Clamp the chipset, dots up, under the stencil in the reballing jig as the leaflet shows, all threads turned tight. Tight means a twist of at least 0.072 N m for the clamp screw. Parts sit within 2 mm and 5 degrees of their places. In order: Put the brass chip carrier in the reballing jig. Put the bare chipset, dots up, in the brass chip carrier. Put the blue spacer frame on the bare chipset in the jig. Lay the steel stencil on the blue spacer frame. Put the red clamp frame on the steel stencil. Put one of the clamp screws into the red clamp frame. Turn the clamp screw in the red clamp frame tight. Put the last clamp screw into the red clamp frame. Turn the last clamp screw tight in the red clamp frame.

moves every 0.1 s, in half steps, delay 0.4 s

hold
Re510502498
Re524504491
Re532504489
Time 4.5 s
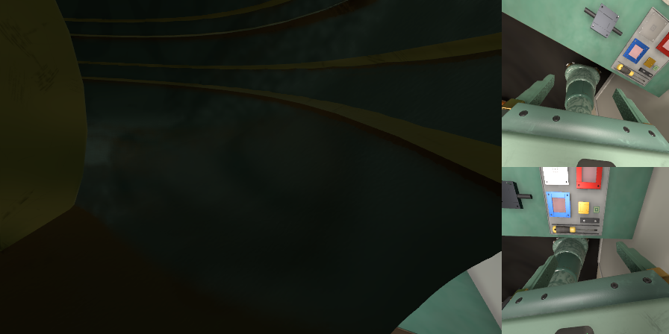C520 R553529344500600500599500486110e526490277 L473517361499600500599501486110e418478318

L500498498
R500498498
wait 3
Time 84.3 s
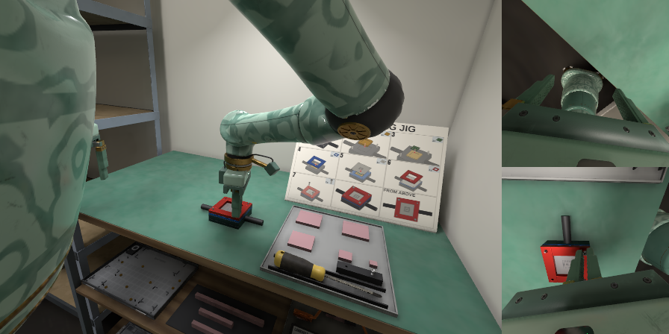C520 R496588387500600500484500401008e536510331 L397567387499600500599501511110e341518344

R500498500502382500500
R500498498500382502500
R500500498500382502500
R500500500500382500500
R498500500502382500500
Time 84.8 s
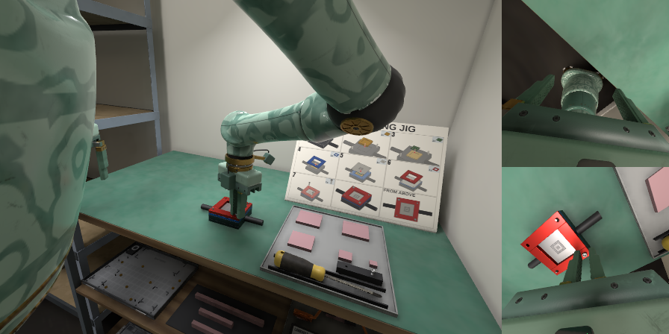C520 R497588387500600500577500436015e537508332 L397567387499600500599501511110e341518343

R498498498500382500500
R500498500500382500500
R500500500500384500500
R500500500500384502500
R500498498500382502500
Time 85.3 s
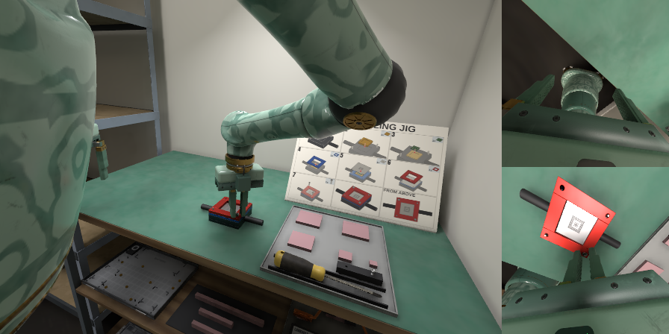C520 R497588387500600500595500531015e538507333 L397567387499600500599501511110e341518344

R500498498502382500500
R500498500502382500500
R500500500500382500500
R500500500500384502500
R500500500502382502500
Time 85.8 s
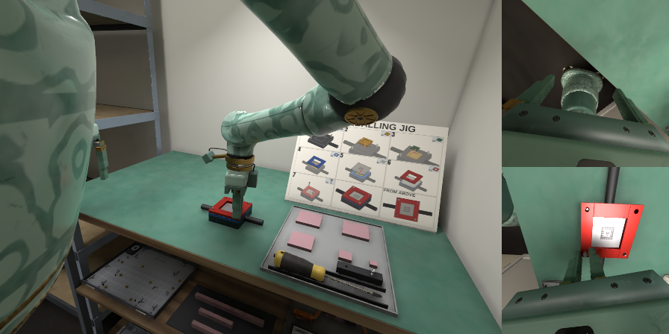C520 R497588387500600499503501600015e538505334 L397567387499600500599501511110e341518344

R500498500502382500500
R500498498500382500500
R500500498500382502500
R500500500502384502500
R500498500502384500500
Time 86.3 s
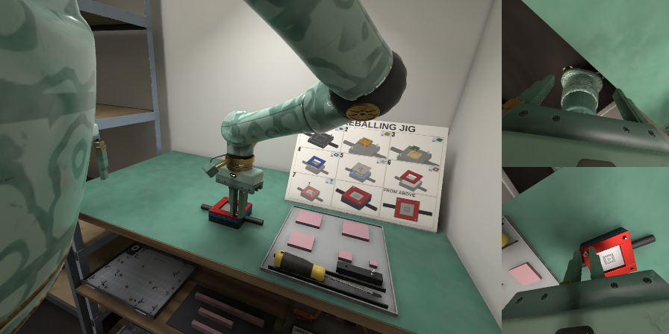C520 R497588387500600500412500547015e538504335 L397567387499600500599501511110e341518344

R500498500500392500500
R500500500500432500500
hold
R498500498500496500500
hold
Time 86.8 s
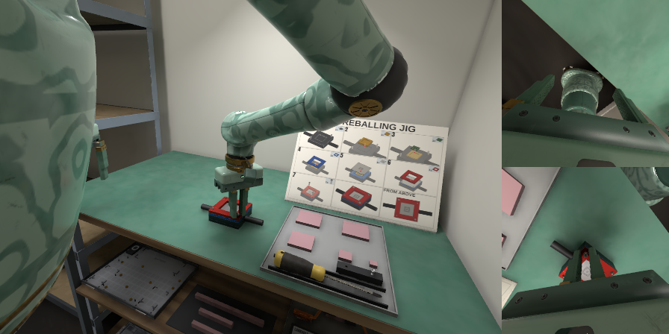C520 R497588387500600500419500441015e539503336 L397567387499600500599501511110e341518344

R500498498500508500485
R500498500500550500500
R500498500500594500500
R500500500500614500500
R500500500500618500500
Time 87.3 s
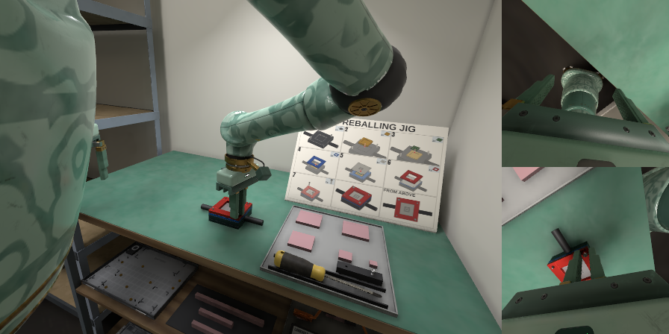C520 R497588387500600500441500419015e539503336 L397567387499600500599501511110e341518344

R500498500500618500500
R502498500498616500500
R502498500498616500500
R502498500500618498500
R502498500500616498500
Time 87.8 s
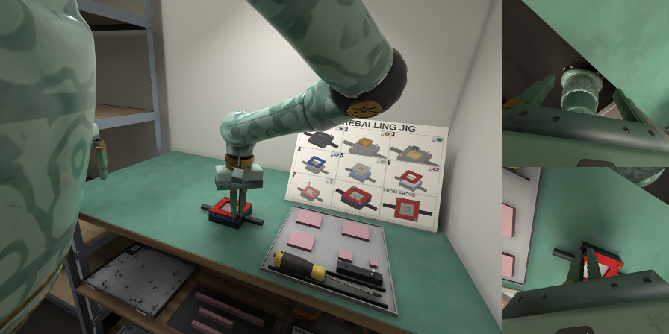C520 R497588387500600500401500488008e538504335 L397567387499600500599501511110e341518344

R502498500498618498500
R502498500498618498500
R502498500500618498500
R502498498500618498500
R502498498498618500500
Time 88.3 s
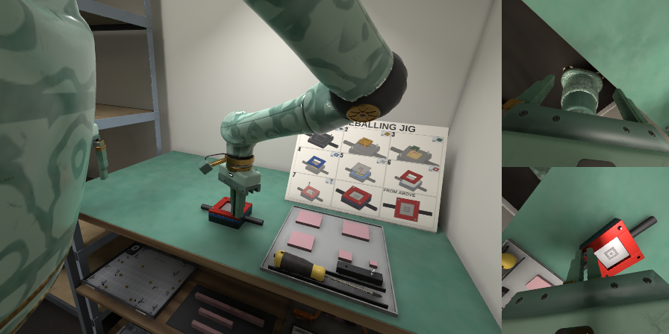C520 R497588387499600500445500584008e538505334 L397567387499600500599501511110e341518343

R502498498498616500500
R502498498498618498500
R502498498498618498500
R502498498500618500500
R502498498500618500500
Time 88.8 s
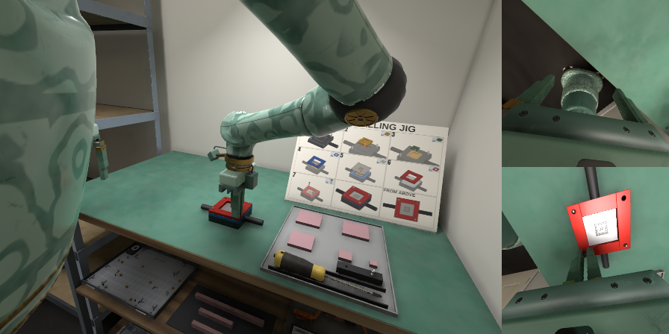C520 R497588387500600500551500586008e538506334 L397567387499600500599501511110e341518344

R502498498498618500500
R502498498498618500500
R502498498500616498500
R502498498500618498500
R502498498498616500500
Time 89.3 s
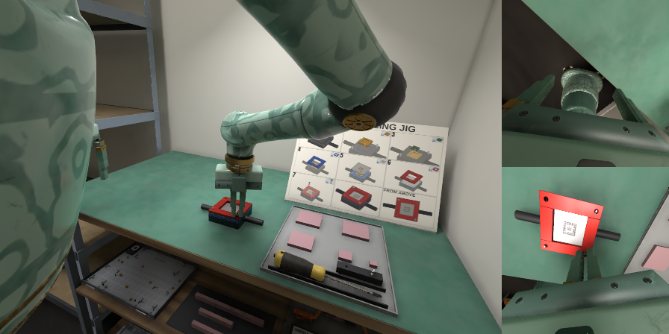C520 R497588387500600500600500492008e538507333 L397567387499600500599501511110e341518344

R502498498498618500500
R502498498500610498500
R502498498500568498500
R502498498500524500500
hold
